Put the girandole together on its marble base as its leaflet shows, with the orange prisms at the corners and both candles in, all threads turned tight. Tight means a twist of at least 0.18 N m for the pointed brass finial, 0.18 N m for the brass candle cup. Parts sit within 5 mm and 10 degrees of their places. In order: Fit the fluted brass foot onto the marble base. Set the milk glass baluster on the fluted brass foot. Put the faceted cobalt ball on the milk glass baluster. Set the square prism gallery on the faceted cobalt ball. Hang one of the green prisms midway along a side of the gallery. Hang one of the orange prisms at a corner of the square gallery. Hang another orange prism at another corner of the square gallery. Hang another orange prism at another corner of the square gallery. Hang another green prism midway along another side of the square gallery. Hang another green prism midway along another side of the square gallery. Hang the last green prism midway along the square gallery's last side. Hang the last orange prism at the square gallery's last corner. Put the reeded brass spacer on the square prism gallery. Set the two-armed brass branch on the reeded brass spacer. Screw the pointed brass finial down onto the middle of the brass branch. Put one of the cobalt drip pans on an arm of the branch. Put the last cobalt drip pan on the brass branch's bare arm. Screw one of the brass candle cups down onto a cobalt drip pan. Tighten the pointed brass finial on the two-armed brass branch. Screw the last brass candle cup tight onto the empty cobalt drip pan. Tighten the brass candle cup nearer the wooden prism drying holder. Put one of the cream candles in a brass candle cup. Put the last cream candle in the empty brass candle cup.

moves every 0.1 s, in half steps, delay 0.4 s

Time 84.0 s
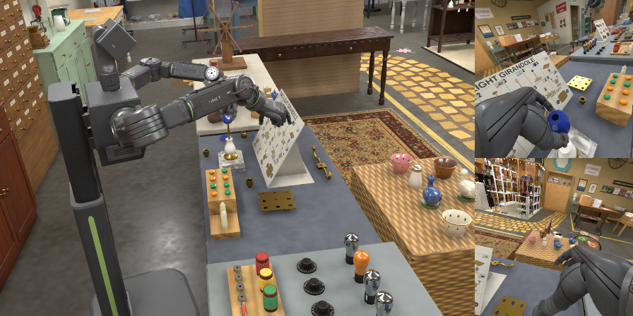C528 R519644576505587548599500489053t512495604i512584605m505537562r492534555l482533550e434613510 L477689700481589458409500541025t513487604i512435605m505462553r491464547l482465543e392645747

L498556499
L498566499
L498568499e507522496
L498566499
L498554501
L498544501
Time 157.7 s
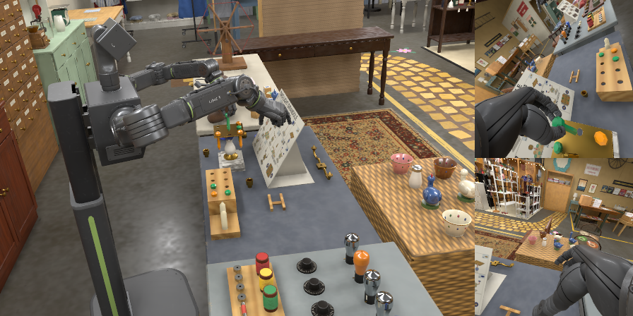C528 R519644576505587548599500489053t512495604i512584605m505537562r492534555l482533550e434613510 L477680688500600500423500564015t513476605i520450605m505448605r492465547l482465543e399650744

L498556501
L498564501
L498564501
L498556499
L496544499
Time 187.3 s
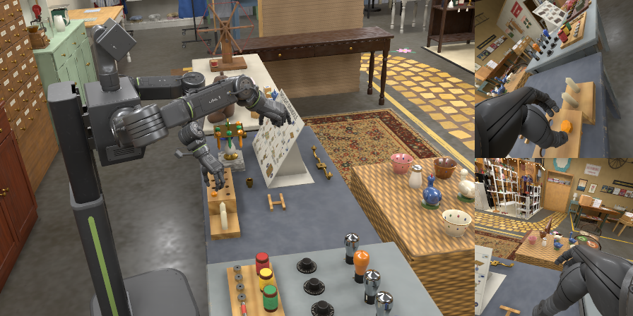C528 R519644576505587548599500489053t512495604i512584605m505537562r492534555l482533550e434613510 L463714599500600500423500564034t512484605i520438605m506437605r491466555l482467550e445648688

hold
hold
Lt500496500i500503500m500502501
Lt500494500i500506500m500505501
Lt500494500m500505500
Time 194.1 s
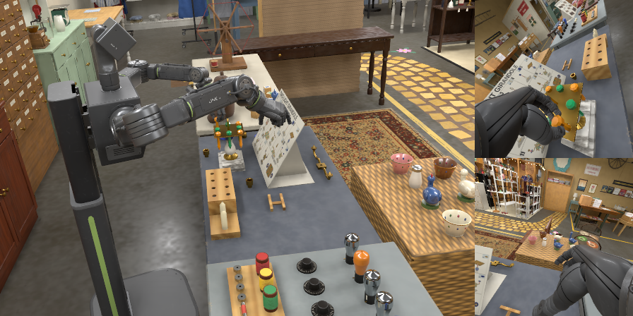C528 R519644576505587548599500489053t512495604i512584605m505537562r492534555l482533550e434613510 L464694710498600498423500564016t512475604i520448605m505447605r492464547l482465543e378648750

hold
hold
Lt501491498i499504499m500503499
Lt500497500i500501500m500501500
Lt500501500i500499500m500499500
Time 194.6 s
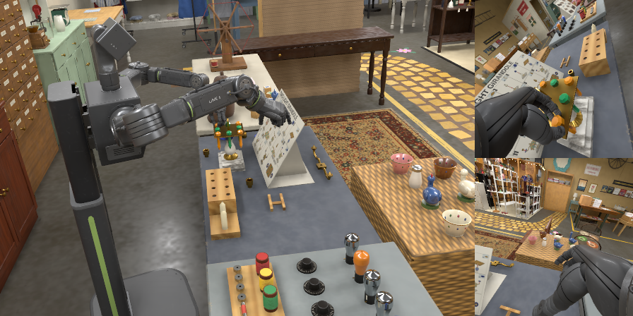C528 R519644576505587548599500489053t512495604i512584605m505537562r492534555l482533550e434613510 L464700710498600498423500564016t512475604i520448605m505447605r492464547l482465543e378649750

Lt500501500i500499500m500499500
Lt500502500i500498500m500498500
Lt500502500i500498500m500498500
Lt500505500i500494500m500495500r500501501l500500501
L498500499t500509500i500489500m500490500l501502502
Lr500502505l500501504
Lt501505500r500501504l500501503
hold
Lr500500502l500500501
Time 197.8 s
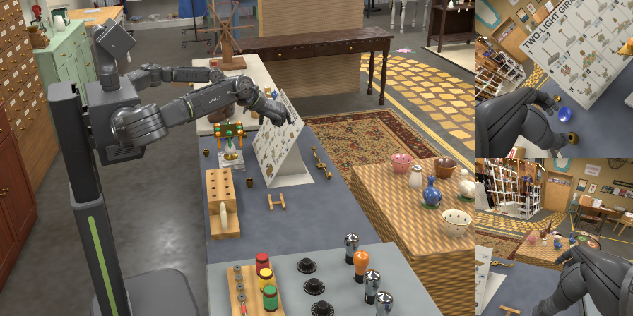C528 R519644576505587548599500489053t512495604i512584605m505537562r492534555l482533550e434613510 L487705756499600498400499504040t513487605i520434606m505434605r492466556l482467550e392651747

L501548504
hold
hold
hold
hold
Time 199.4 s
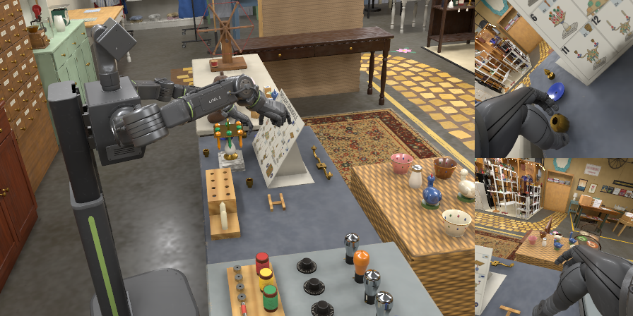C528 R519644576505587548599500489053t512495604i512584605m505537562r492534555l482533550e434613510 L491737765500600500400499491040t513487605i520434606m505434605r492466556l482467550e404666738

Lt500494500i500506500m500505500
Lm500505500
Lt500495500i500506500m500505500
Lt500495500i500506500m500505500
Lt500495500i500506500m500505500
L498498499t500499500i499503500m500501500
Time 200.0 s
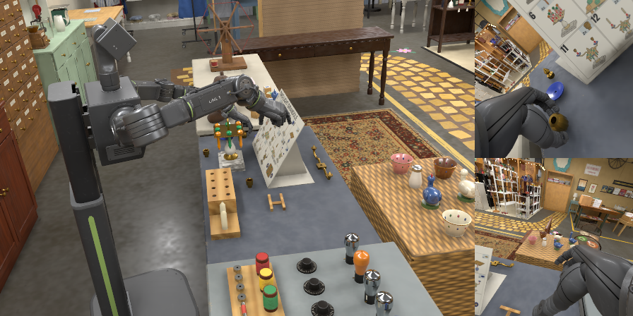C528 R519644576505587548599500489053t512495604i512584605m505537562r492534555l482533550e434613510 L491738765500600500400500491033t513483605i520438606m505438605r492466556l482467550e404667738

Lt500492498i499504499m500503499r500500499
Lt501485495i499507497m500506497r500500497l501500498
Lt501480494i499509497m500509497
L498494499
L499476498i498510498m500509497r500500498l500500498
L497454495t502482495r500500498
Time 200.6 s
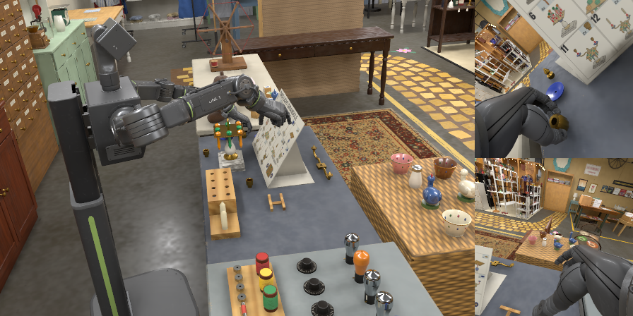C528 R519644576505587548599500489053t512495604i512584605m505537562r492534555l482533550e434613510 L491738765500600500400500491026t513481605i520443606m505442606r492466556l482467550e404667738

L492430477i498510497r500500498l500500498
L486412454r500500498l501499498
L480404427e451436538
L475404409r499500498l500500498e450436533
L472406398
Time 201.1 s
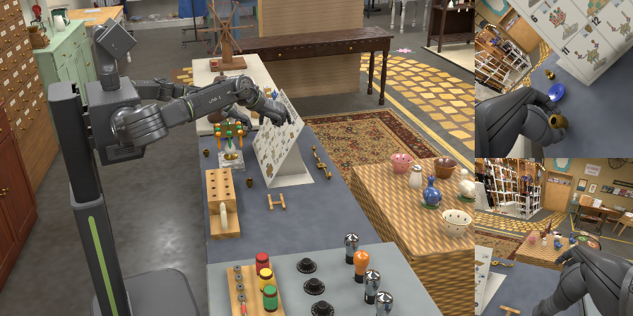C528 R519644576505587548599500489053t512495604i512584605m505537562r492534555l482533550e434613510 L491735765500600500400500491023t513479604i520444606m505442605r492466552l482467547e403666739

L472408391
L470408391r500499498l500499499
L472408390
L472406390
L472406391
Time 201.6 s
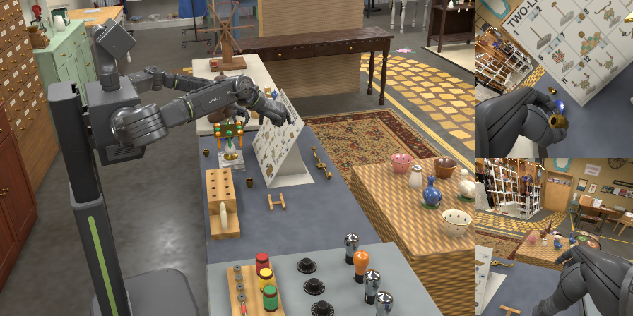C528 R519644576505587548599500489053t512495604i512584605m505537562r492534555l482533550e434613510 L488718752500600500400500490023t513479604i520444605m505442605r492466549l482466544e393654746

L472408391
L472408391e511466499
L472408391e521464494
L472408391e528460491
L473414396
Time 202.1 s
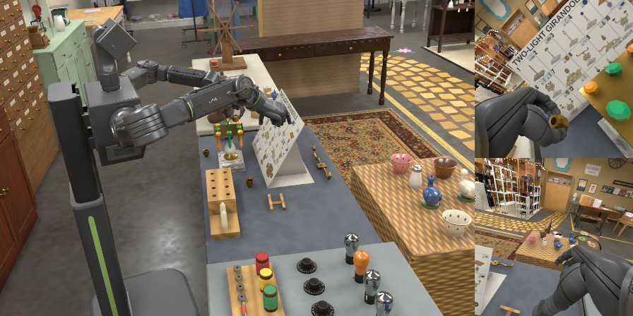C528 R519644576505587548599500489053t512495604i512584605m505537562r492534555l482533550e434613510 L483700730500600500400500490023t513479604i520444605m505442605r492465547l482465543e388647748

L474426405
L481462430
L486496456
L492512477
hold
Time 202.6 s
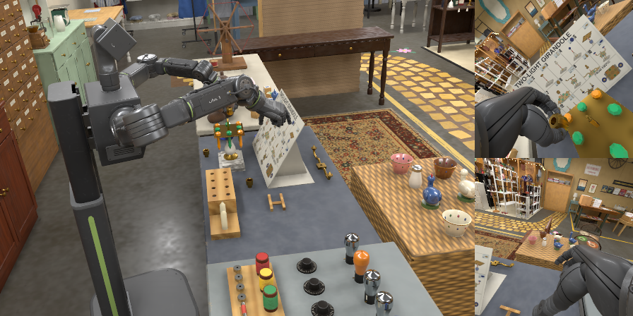C528 R519644576505587548599500489053t512495604i512584605m505537562r492534555l482533550e434613510 L478682709500600500400500490023t513479604i520444605m505442605r492465547l482465543e391640747

hold
hold
hold
L498510499
L498522499502500499500
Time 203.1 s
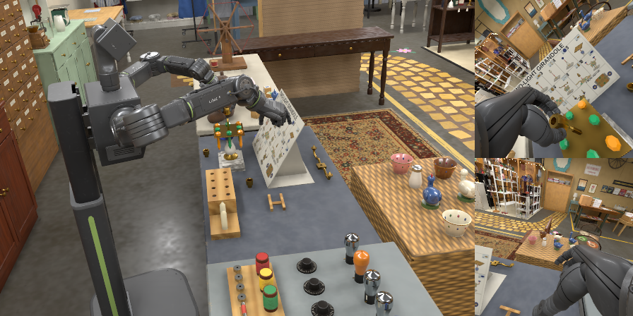C528 R519644576505587548599500489053t512495604i512584605m505537562r492534555l482533550e434613510 L476679700500600500400500490023t513479604i520444605m505442605r492465547l482465543e394639746

L496532499
L496534499
L496532499
L498528499
L498524499
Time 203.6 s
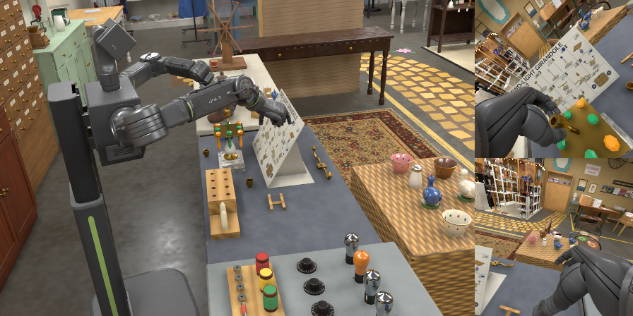C528 R519644576505587548599500489053t512495604i512584605m505537562r492534555l482533550e434613510 L476681699500600500400500491023t513479604i520444605m505442605r492465547l482465543e395640746

L498520499
hold
hold
hold
hold
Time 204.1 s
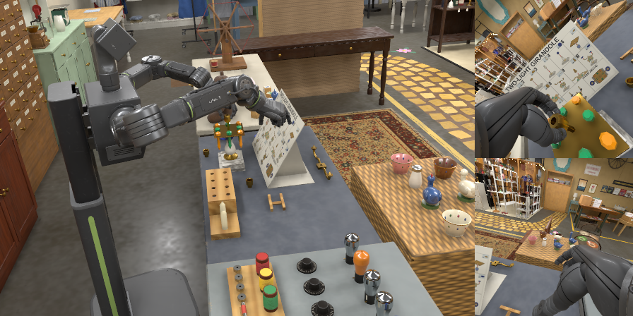C528 R519644576505587548599500489053t512495604i512584605m505537562r492534555l482533550e434613510 L476687699500600501400500491023t513479604i520444605m505442605r492465547l482465543e395642746

L498512501
L498526501
L498536501
L498536499t503481494m499509496r500499499l500499500
L498532499
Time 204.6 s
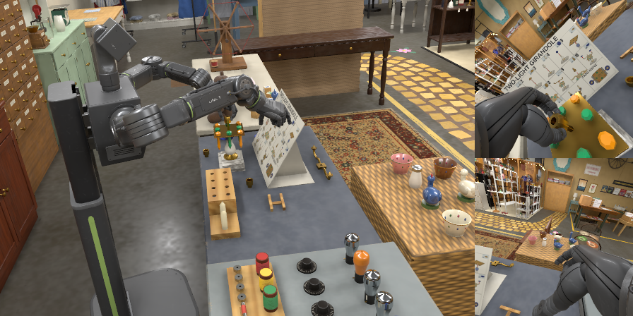C528 R519644576505587548599500489053t512495604i512584605m505537562r492534555l482533550e434613510 L476689699500600501400500491023t513479604i520444605m505442605r492465547l482465543e395643746

L498524499
L498514499
hold
hold
hold
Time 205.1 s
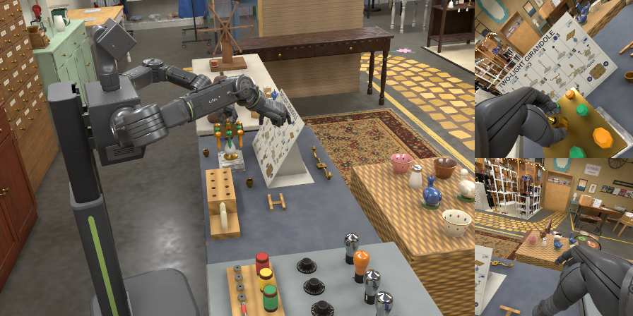C528 R519644576505587548599500489053t512495604i512584605m505537562r492534555l482533550e434613510 L476696699500600501400500491023t514479604i520444605m504443605r492464547l482465543e395646746

hold
L498500499t500491498i500505499m500504499
Lt500499500i500501500m500501500e502492501
Lt500501500i500499500m500499500
Lt500501500i500498500m500498500
Lt500502500i500498500m500498500
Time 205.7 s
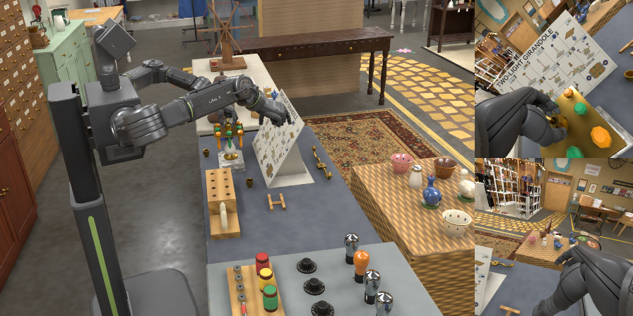C528 R519644576505587548599500489053t512495604i512584605m505537562r492534555l482533550e434613510 L476697699500600501400500491023t514479604i520444605m504443605r492464547l482465543e395647746

Lt500502500i500497500m500497500
Lt500506500i500492500m500493500r500500502l500502502
Lt499505500i500493500m501495500r500501503l500501502
Lr500502506l500502505
Lm501499500l500501503
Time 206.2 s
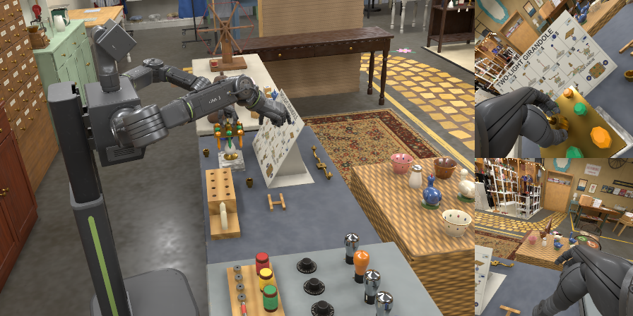C528 R519644576505587548599500489053t512495604i512584605m505537562r492534555l482533550e434613510 L476697699500600501400500491028t514481605i520442606m504441605r492464547l482465543e395646746

hold
Lr500500502l501500501
Lr500500502l501500501
hold
L498488501r500500502l500500501
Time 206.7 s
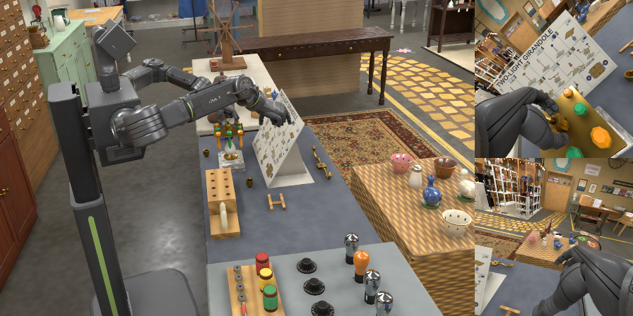C528 R519644576505587548599500489053t512495604i512584605m505537562r492534555l482533550e434613510 L476697699500600501400500491040t513487605i520434606m505435605r492466553l481467547e395646746

L498470501r500500501l500500501
L498446501l500500502
L496424499
L498418499
L498428499
L498448499
hold
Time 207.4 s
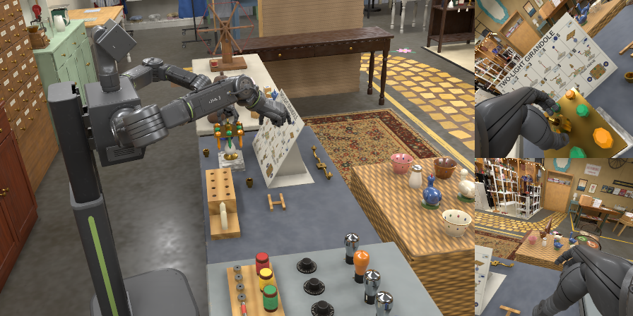C528 R519644576505587548599500489053t512495604i512584605m505537562r492534555l482533550e434613510 L476694699500600501400500491040t513487605i520434606m505435605r492466555l482467549e395645746

hold
L498494501
hold
hold
hold
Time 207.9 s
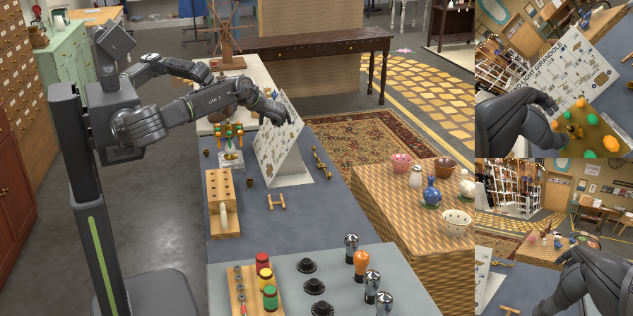C528 R519644576505587548599500489053t512495604i512584605m505537562r492534555l482533550e434613510 L476682699500600501400500490040t513487605i520434606m505435605r492466555l482467550e395640746

B500499498
B501495490
B503490479
B504485469
B504481459
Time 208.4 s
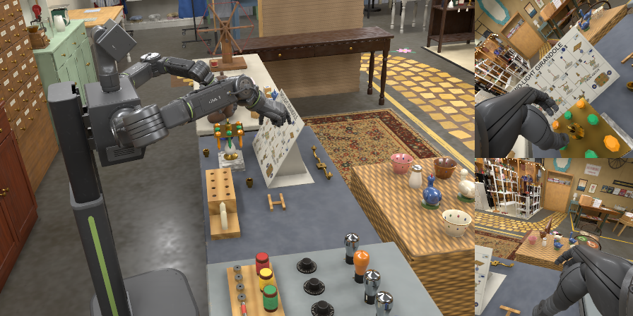C528 R519644576505587548599500489053t512495604i512584605m505537562r492534555l482533550e434613510 L476681699500600501400500491040t513487605i520434606m505435605r492466555l482467550e395640746

B505476450
B506472442
B507469435
B507466429
B507464424
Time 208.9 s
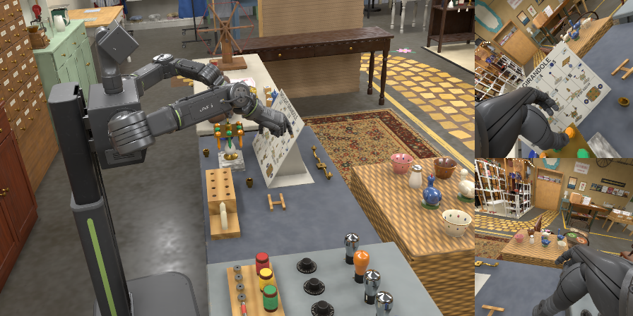C528 R518644554510588547598500478053t512495604i512584605m505537562r492534555l482533550e427613499 L489681681500600501400500502040t513487605i520434606m505435605r492466555l482467550e410640738

B507463422
B507462421
L496498501 B507462421
B507463423
B507465426
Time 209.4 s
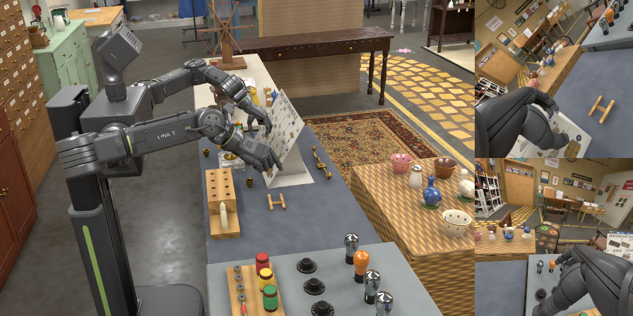C528 R504644501522587543589500454053t512495604i512584605m505537562r492534555l482533550e404614473 L509681632500600501404500527040t513487605i520434606m505435605r492466555l482467550e446640709

B507467431
B506470438
B506474446
B505478454
B504483463
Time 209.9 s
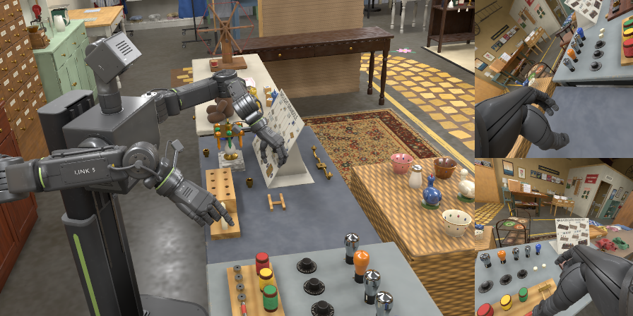C528 R477645454533587536574500432053t512495604i512584605m505537562r492534555l482533550e370614452 L516681578501600501414500552040t513487605i520434606m505435605r492466555l482467550e479640665

B503488473
B502493484
hold
hold
L510506524501496498500 B500500500
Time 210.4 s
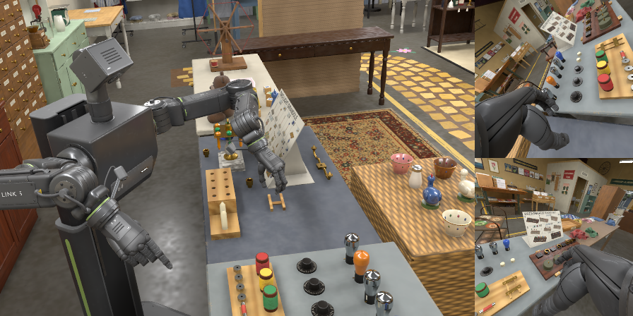C528 R448645423540587528558500419053t512495604i512584605m505537562r492534555l482533550e344613443 L512681537501600501427500568040t513487605i520434606m505435605r492466555l482467550e492640631

L521514542503490497500
L536524569506482493500
L549534594508476494500
L560540614511472493500
L565544624511470493500
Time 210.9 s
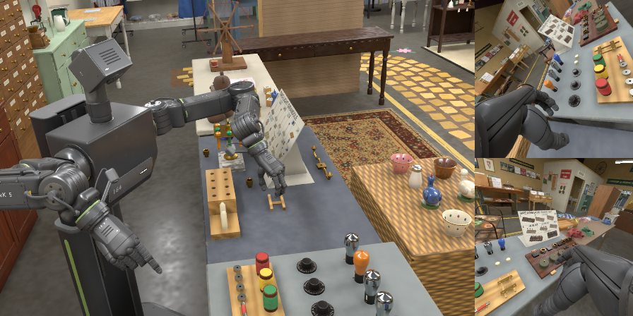C528 R446644421540587527557500418053t512495604i512584605m505537562r492534555l482533550e340613442 L512681535501600501427500569040t513487605i520434606m505435605r492466555l482467550e494640626

L567544626513468491500
L568544629513468491500
L568544629515466492500e464508552
L568544629515468492500e466504544
L568544629514468494500
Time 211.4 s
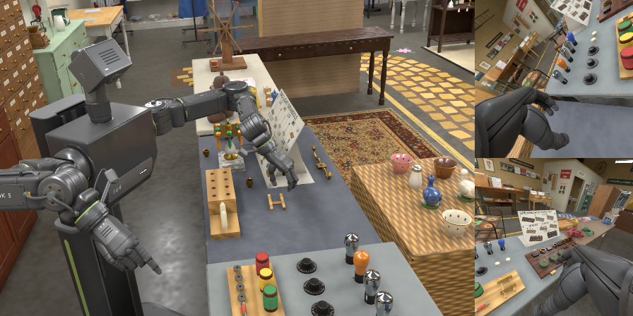C528 R446644421540587527557500418053t512495604i512584605m505537562r492534555l482533550e340614442 L523688555505600507417500555040t513487605i520434606m505435605r492466555l482467550e488643638

L569544627514468494500
L569546627514468494500
L569546627516466496500
L569546627516466496500
L569544627516468496500
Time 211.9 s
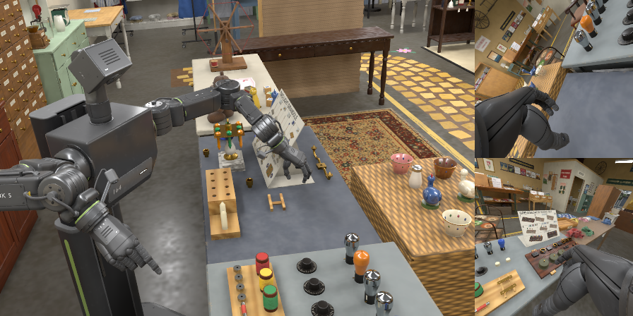C528 R446644421540587527557500418053t512495604i512584605m505537562r492534555l482533550e340614442 L537697580507598518407500536040t513487605i520434606m505435605r492466555l482467550e480645649

L569544627516468496500
L571546627516468496500
L571544627515468498500e521508479
L571546625515468498500
L571544625515468498500
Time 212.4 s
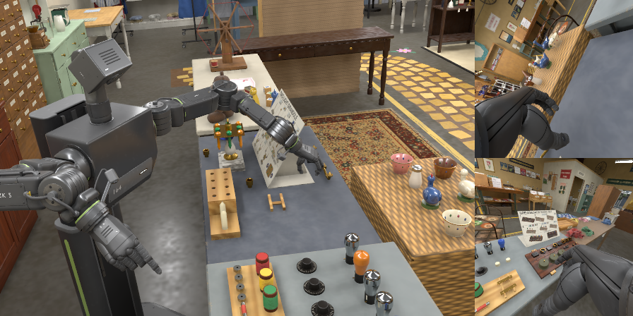C528 R446644421540587527557500418053t512495604i512584605m505537562r492534555l482533550e340614442 L551707606503596528401499514040t513487605i520434606m505435605r492466555l482467550e477647652

L570544623515468498500
L565542619515470500500
L560538607515472500500
L545536580511480499500
L529534550509486498500
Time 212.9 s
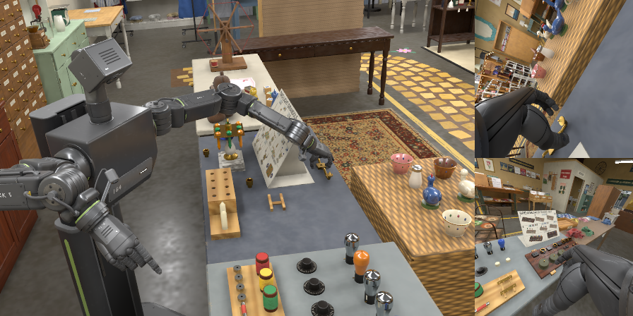C528 R446644421540587527557500418053t512495604i512584605m505537562r492534555l482533550e340613442 L565716631496593538400499491040t513487605i520434606m505434605r492466555l482467550e480649649

L513524525
hold
hold
hold
hold
